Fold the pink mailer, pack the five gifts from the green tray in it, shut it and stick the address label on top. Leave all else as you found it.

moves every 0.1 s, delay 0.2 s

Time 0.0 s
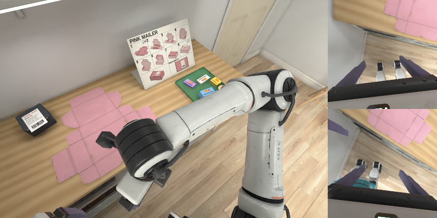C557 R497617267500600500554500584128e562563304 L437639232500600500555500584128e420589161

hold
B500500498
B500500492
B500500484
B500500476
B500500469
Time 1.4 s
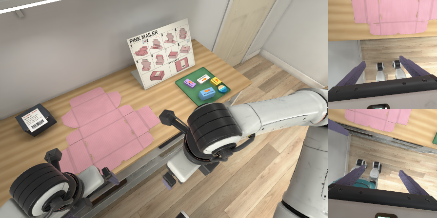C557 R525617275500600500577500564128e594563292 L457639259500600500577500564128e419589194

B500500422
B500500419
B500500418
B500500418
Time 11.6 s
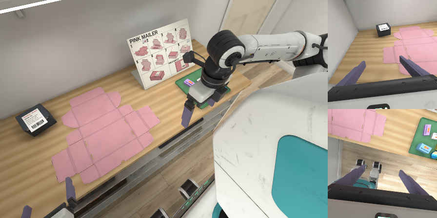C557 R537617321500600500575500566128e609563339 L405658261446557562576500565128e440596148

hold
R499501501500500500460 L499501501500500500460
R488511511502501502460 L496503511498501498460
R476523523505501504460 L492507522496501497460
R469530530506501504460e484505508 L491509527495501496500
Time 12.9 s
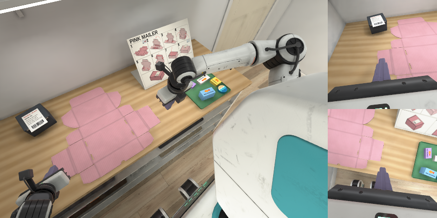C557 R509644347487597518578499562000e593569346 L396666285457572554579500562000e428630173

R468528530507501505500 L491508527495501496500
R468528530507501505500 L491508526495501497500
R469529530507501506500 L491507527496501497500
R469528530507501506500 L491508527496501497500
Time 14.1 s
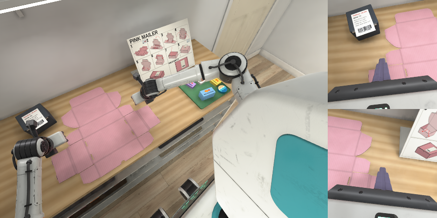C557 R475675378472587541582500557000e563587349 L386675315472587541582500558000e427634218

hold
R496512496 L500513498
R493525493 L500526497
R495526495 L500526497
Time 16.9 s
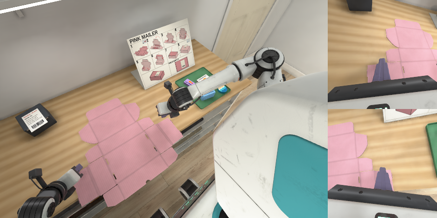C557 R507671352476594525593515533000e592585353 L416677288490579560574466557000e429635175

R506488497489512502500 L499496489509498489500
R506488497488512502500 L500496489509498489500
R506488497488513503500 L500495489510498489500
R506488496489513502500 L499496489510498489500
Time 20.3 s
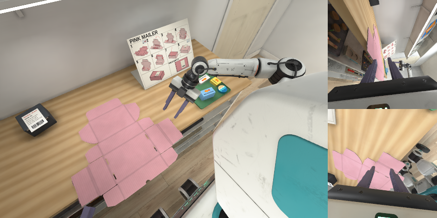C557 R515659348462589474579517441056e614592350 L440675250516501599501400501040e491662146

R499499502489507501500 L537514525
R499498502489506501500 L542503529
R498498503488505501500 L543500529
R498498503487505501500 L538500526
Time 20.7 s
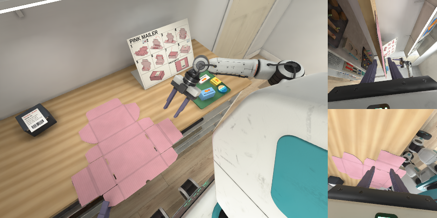C557 R515659349458583464572506430056e615595350 L453685257517499599500400499040e500666149

R498498503488505501500 L531500521
R498499502492504500500 L520500513
hold
R499499500499500500500
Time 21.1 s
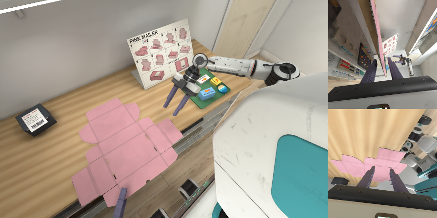C557 R515658350455576454567495426056e614597351 L467685268516500599500400500040e510667152

hold
hold
L500500500500500500460
hold
hold
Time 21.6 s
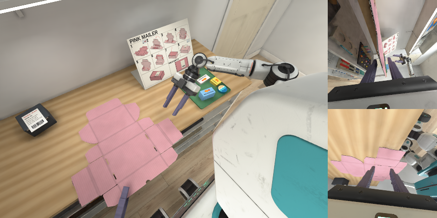C557 R514658350454575452566492425056e613598351 L469685269517500599500400500040e511667152

hold
hold
hold
hold
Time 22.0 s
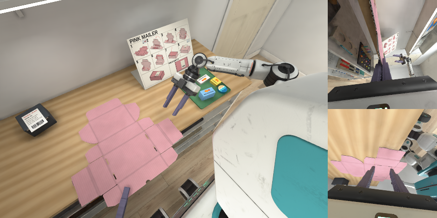C557 R514658350454575452566492425056e613598351 L469685269517500599500400500002e511667152

R499501500497501500500 L500499501496500497500
R497502499492503500500 L500498501489500492500e481488483
R495502499489504500500 L500498501485501490500
R495501499489505500500 L499499500485501490500
R495501498489505500500 L499500500484501490500
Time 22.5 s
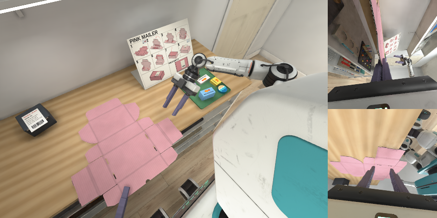C557 R514658350453572449564488424056e612599352 L469684269517506598494400507003e508664149

R495501499489505500500 L499501501483501489500
R494502499489504500500 L498503502483501489500
R494502499489504501500 L498503502483501489500
R495501500489504501500 L498504502482501488500
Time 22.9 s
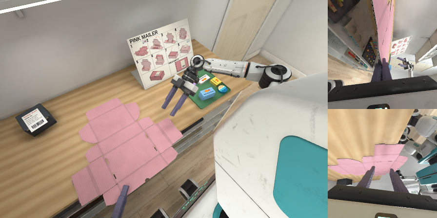C557 R512659349450563441558474423056e609601353 L469682270519524595479406528003e493657141

R495501500489505500500 L498504503482501488500
R494502500489505500500 L497505503482501488500
R495502500489504500500e495505502 L497504504482501489500
R495501500490504500500e494505502 L497504504482501489500
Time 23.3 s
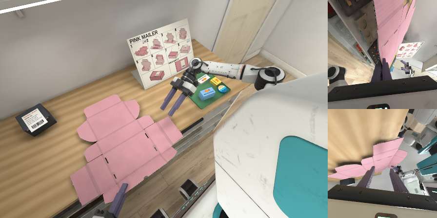C557 R509659349446552434554462425056e607605354 L468681271525541588465419547003e473650140

R494501500490505500500e495506502 L497504504483500489500
R494501501489505500500 L496505504483500489500
R495501501489504500500 L496505505483500489500
R495501500489504500500 L496505505483500489500
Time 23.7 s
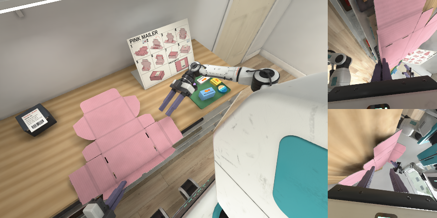C557 R507660348441542431548449429056e605608354 L467681273533555576454439564003e456647147

R495501500489505500500 L495505505483500489500
R495501500489505500500 L495505505484500489500
R494501501489504500500 L495504506484499489500
R494501501489504500500 L495504507484499489500
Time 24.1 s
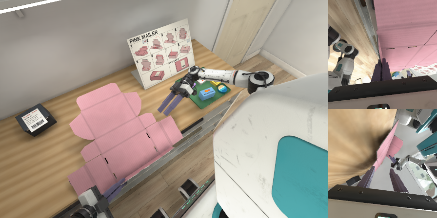C557 R505660348438532429544439434056e603612354 L465682275542565564447460575003e445647160

R495501501489505500500 L494504507485500489500
R496501500492504500500 L496504505490500493500
R498501500 L498503503
hold
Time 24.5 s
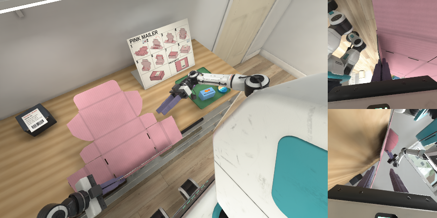C557 R503660349433520429540428443056e602616354 L464682277553570547443489581003e439651174

L499502501500500499500
hold
hold
R488504497495500497500 L499502501500500500500
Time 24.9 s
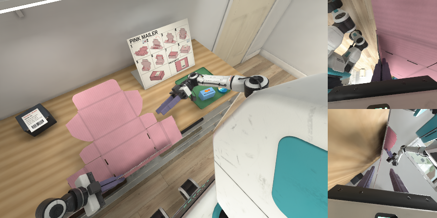C557 R502661348431516429538425445056e602617354 L463683278556570543442496582003e438651177

R476508493490500493500
R468507486492499495500
R466503479497500498500
R464500476e483499501 L499501500
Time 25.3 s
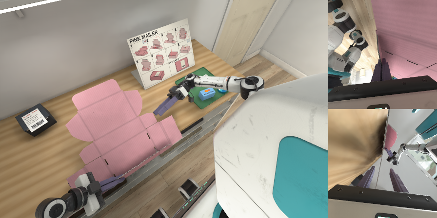C557 R497662347432515428534420451056e596619354 L463683278556570543442496582003e438651177

R465500477e481499501
R469501480e482501500
R475501484
R486500491
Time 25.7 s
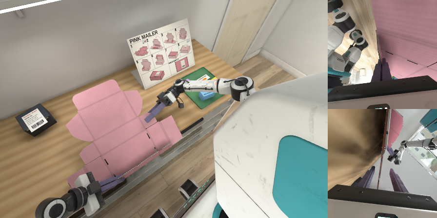C557 R482663337433514427533418453056e587620355 L463683278556570543442496582003e438651177

hold
hold
hold
R500500500500500500460
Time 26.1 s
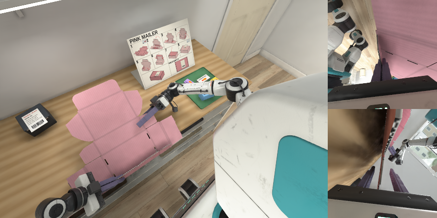C557 R476663332432514428533418453056e583620354 L463683278556570543442496582003e438651177

R500500500500500500460
R500500501500500500460
hold
R499500500500500500463
hold
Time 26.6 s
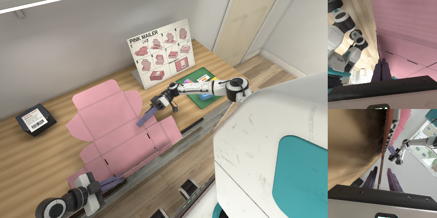C557 R476663332432514428533418453026e584620354 L463683278556570543442496582003e438651177

hold
hold
R500500500
hold
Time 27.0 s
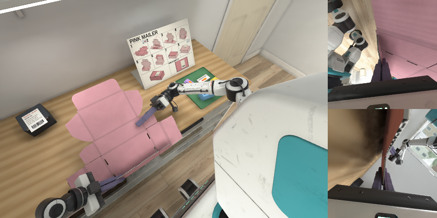C557 R475663332432514428533418453003e583620354 L463683278557570543443496582003e438651177

R500500500501500501500
R500502501506500504500 L500499499
R499504502511500508500 L501498498499500500500
R499506502514500510500 L501497498
R499507502515500510500 L501496498499500499500
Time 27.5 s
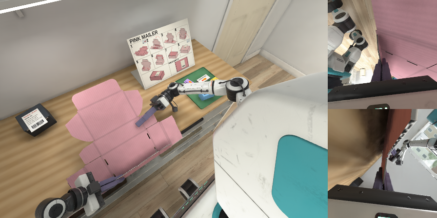C557 R475663332432515429535421450002e584620354 L463683278557570543443496582003e438651176

R499508502516500510500 L502495498
R500508501516500510500 L502495498
R501508500516500511500 L501495499499500499500
R501509500516500511500e507500500 L501495499
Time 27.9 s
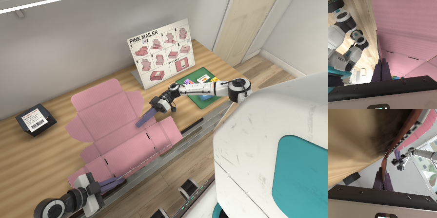C557 R475665333429519432545436437002e587622354 L463681277557571542442497582003e438650176

R501510499516500510500e506502500 L501496499
R501510498516500510500 L501496499
R502511498516500510500 L500496500499500499500
R502511497516500510500 L500496500
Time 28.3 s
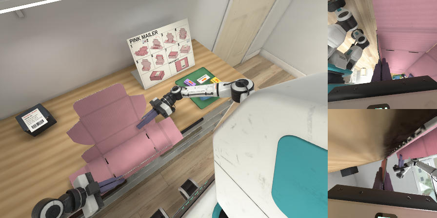C557 R475669333426522437554463424002e590622354 L464679276557571542443498582003e437650176

R502512497516500510500 L500496500
R502512497514499510500 L500497500
R501508499509500506500 L500499500
hold
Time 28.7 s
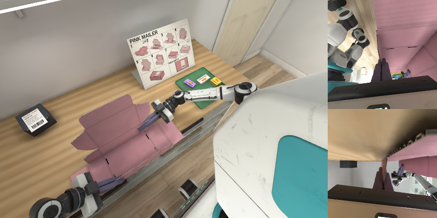C557 R476673331422524442557487419002e595626353 L464677276558571541443499582003e436649177

R500502501
L500502500499500499500
hold
L500500500500500500500
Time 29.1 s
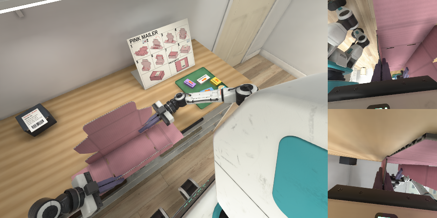C557 R477675330421525444558500418002e597628352 L464676276558571541442499582003e436649177

hold
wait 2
L500500500500500500540
L500500500500500500540
L500500500500500500540
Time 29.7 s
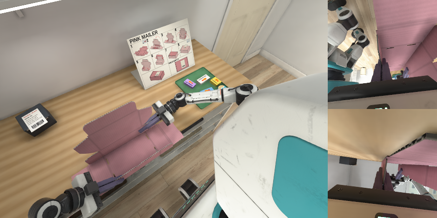C557 R477675330421525444558500418002e597628352 L464676276557571541442499582003e436649177

L499500500500500500540
L499500501500500500537
hold
hold
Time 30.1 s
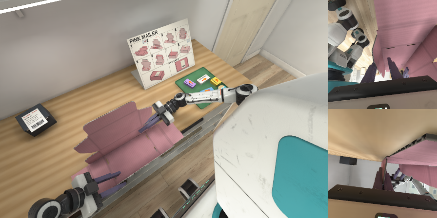C557 R477675331421524444557500418002e597628352 L464676276557571542442499582043e436649177

hold
L499500500
L490502494500500498500
L477504487501500496500
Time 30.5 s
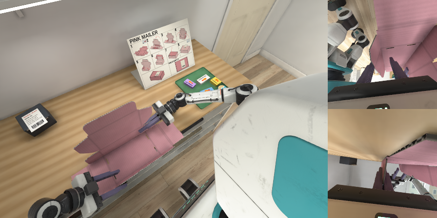C557 R477675331421524444557500418002e597628352 L464676276557571542442499582055e436649177

L470505483502500495500
L468504484503500496500
L472499494502500497500
L477493507501500498500
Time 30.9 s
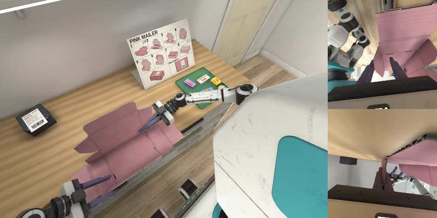C557 R477675331421524444557500418002e597628352 L454677270561566543442500582055e437647172

L487490520500501499500
R500502500500499500500 L497488529500502500500
L510490531500503500500
L520493529500504500500
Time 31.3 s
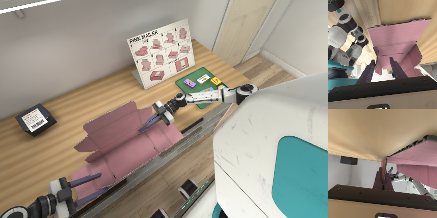C557 R476675331420524445557500418002e597628352 L446674274564564544443500582055e435647177

L529499522500505500500
L534504513500505500500
L529505503501503500500
L520502495
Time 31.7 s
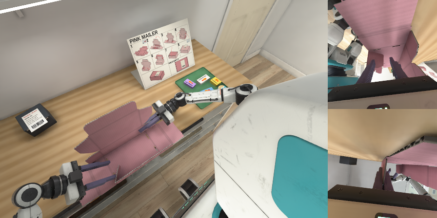C557 R477675331421524444558500419002e596628352 L455672285567564538450500587055e433650190

L498489490500498500500
L476474488500494500500
L462471491500492500500
L457478495500493500500
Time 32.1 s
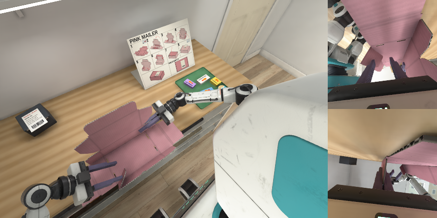C557 R477675331421525444558500419002e596628352 L458669283566564539449500586055e434651189

L453491501
L451502507
L452509511
L454513513
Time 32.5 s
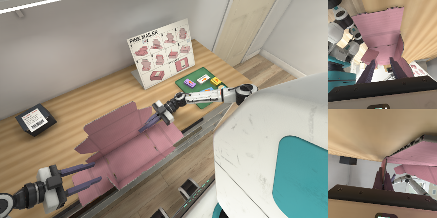C557 R477675331421525444558500418002e596628352 L439662281563564544442500582055e431644187

L477518514
L504523515
L519525512
L523522507
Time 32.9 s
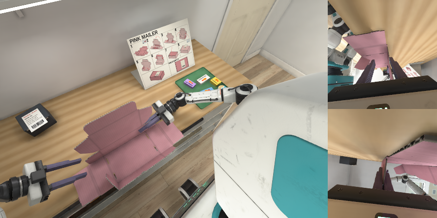C557 R477675331421524444558500418002e596628352 L425668286563563544443500582055e428642199

L530519497
L538519488
L546519492496501497500
L549518503496499497500
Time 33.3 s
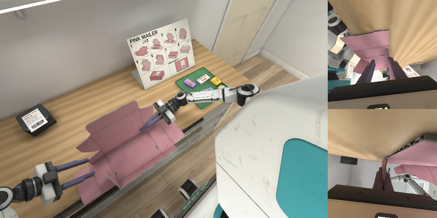C557 R478675332421525444558501418002e597628352 L430671287560564548440496580055e431646194

L542517515496497498500
L533512522497496498500
L522501529499496498500
L511498532500496499500
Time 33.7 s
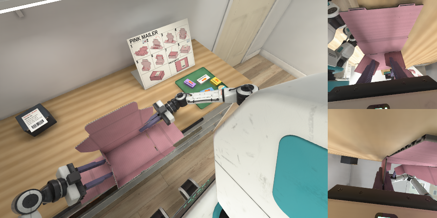C557 R477675332420524445557501418003e597628352 L448675287559564549437499578055e435651186

L495488520500500500500
L481476500500504500500
L471467487500507500500
L469466482500509500500
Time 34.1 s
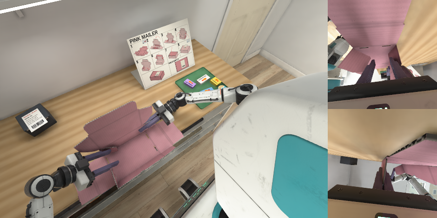C557 R476675331420524445557500418002e597628352 L451672298558564550435500576054e435652195

L479476486500506500500
hold
hold
hold
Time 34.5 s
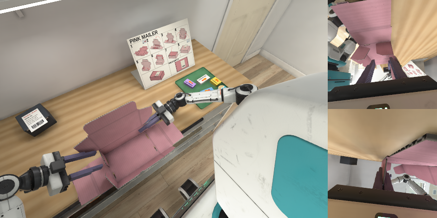C557 R476675331421524444557500418002e597628352 L441660292563564544442500582055e430644199

hold
L500500500
L500501501
hold
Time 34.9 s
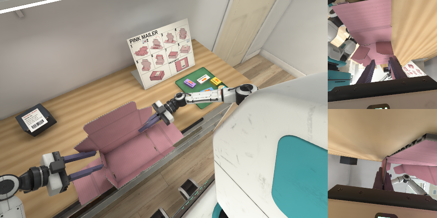C557 R476675331421524444557500418002e597628352 L441660292563564544442500582055e430644199

hold
hold
L494507478498500503540
L488513456497500505540
L485515447496500506540
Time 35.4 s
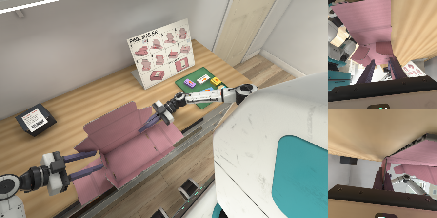C557 R476675331421524444557500418002e597628352 L441661292563564544442500582055e430644199

L486515448496501506540
L487515448495501506540
L486515448495500506540
L486515448496500506539
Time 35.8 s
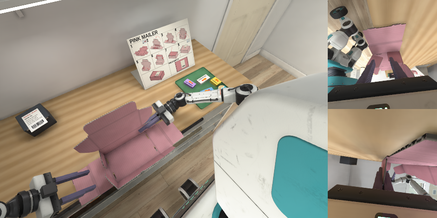C557 R476675331421524444558500418002e597628352 L436667271557571541442499582055e431641180

L487515450496501505500
L490513461496501504500
L493512473e505472479
L495511478498500502500
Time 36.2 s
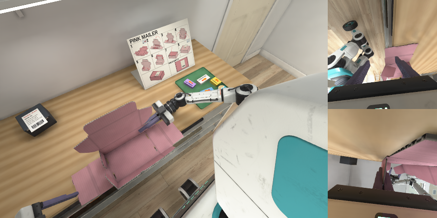C557 R476675331421524444558500418002e596628352 L430673248550579536442499582095e435629160

L495510479498500502500e504477487
L499521485500500499500e505496492
L504538494503500495500e505522500
L512537506506500490500e506536505
